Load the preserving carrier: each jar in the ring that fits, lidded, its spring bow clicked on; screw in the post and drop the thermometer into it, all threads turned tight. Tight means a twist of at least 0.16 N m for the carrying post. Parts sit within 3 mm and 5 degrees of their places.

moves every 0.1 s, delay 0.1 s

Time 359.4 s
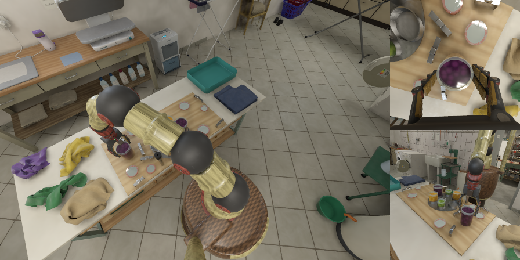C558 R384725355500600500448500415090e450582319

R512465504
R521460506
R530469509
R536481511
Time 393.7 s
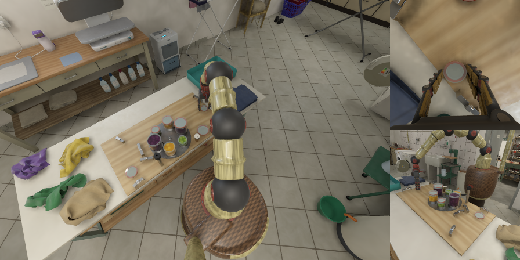C559 R517745454500600500401500489063e522605376

R498487495
R495476489500501500500
R489468479501502500500
R484467467500503500500
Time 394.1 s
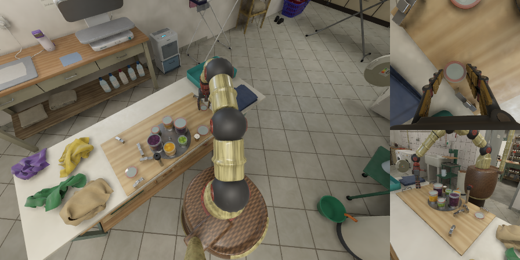C559 R516739451500600501401500490062e521600373

R481466461499503500500
R480467459499504500500
R479468459499504500500
R479468458499504500500
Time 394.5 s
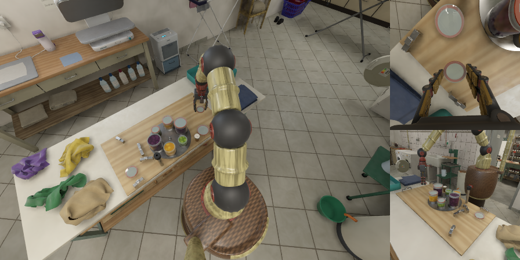C559 R508725435500600502400500495062e517583363

R479467458499504500500
R480468457498504500500
R479472456498504501500
R477478454499504501500
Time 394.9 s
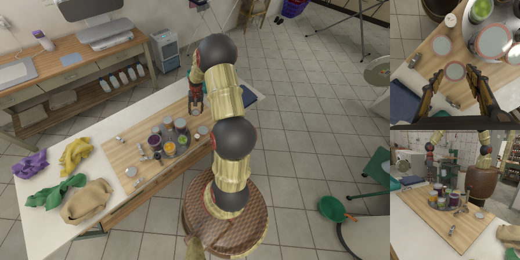C559 R499712418500600501400500501062e513567349

R476487452499505500500
R475494450499505500500
R474498450499505500500
R475499451499504500500
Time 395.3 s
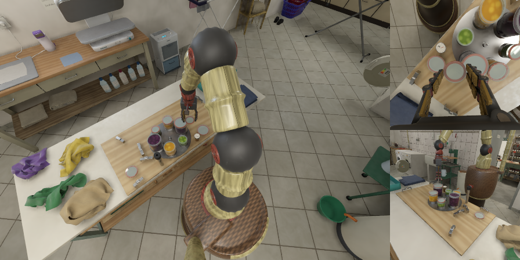C559 R488708397500600501400500508062e509557336

R479502456499504501500
R483507464499503501500
R488519474499502500500
R492530483499502500500
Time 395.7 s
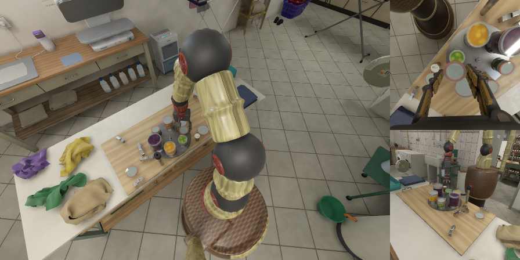C558 R479712380500600501401500514062e503555329

R496533489
R498526493
R500513495
R501502497501500501500
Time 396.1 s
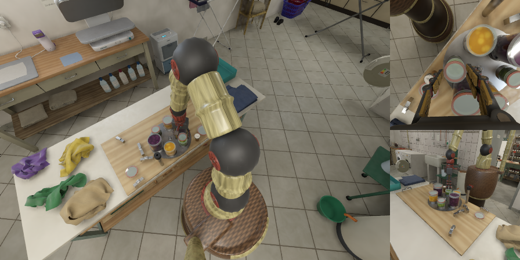C559 R477724376500600500401500515062e499561332

R501498498
hold
hold
hold
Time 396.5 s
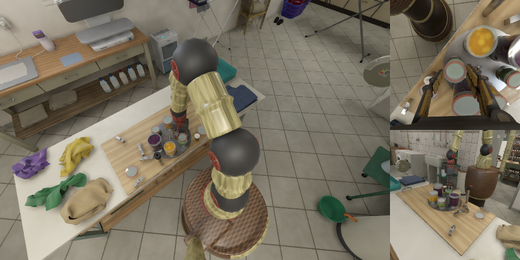C558 R477724376500600501401500515062e499561333

R501499501
R501499501
hold
hold
R500504500
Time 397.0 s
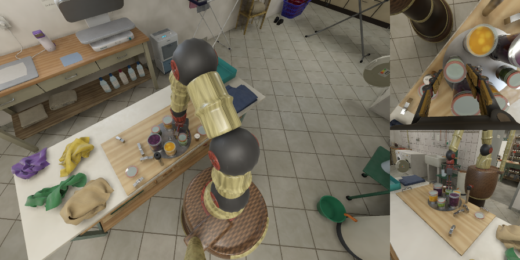C559 R477724376500600500401500515062e499562333

R500510501
R501510501
R501506500
R501504498
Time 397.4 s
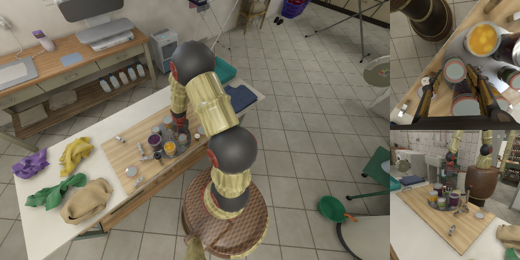C559 R477728377500600500401500515062e498564336

R501504499
R501503500
R501501500
hold
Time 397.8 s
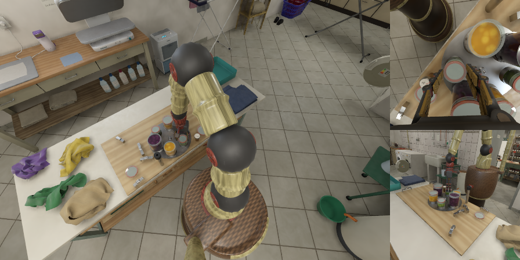C559 R477730377500600500401500515062e497566337

R501499499
hold
hold
R501499499500500500512
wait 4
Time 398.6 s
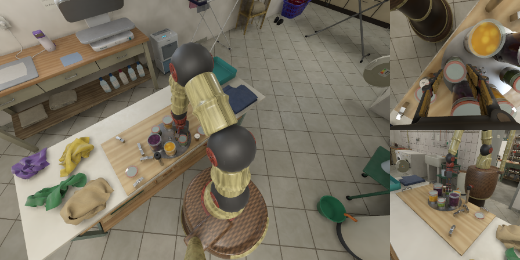C559 R477731377500600500401500515069e497566337

hold
hold
hold
R501493500
R503483500
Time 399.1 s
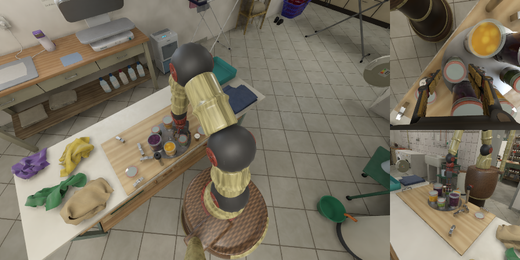C559 R477731377500600500401500515074e497566337

R510479500500499500536
R521483500500497500500
R533490504500495500500
R544495509500494500500
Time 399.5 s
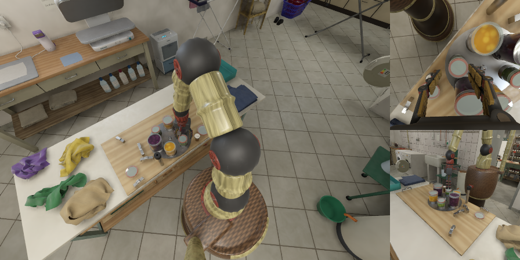C558 R482724377500600501401499513074e502561334

R549499518500492500500
R548503526500491499500
R542507533500491499500
R534510538500492499500
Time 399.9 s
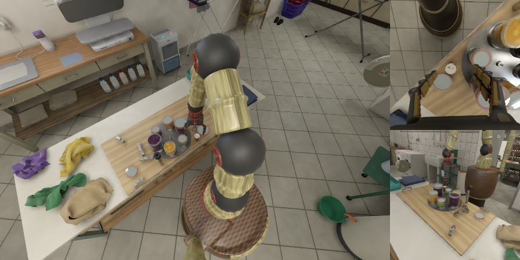C558 R501723384499600501400499501102e512561338

R525515537500493499500
R516523530501495499500
R509528520501497499500
R504528512501498499500
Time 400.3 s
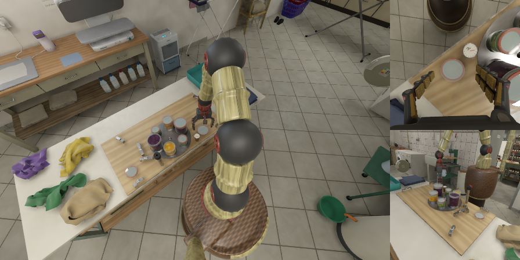C559 R512731399499600500400499491110e519570349

R502520506
hold
R500500499
hold
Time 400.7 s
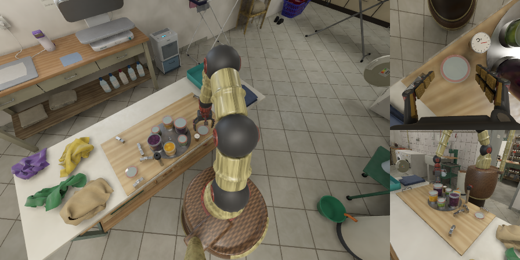C559 R514740403500600500401500489110e519578354

hold
hold
hold
R499498499
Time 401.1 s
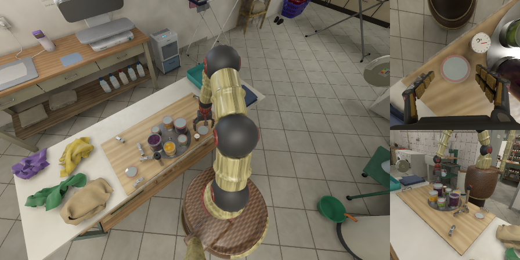C559 R514740403500600500401500489110e519578355

hold
hold
R500498498
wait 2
R500503499
R499508499
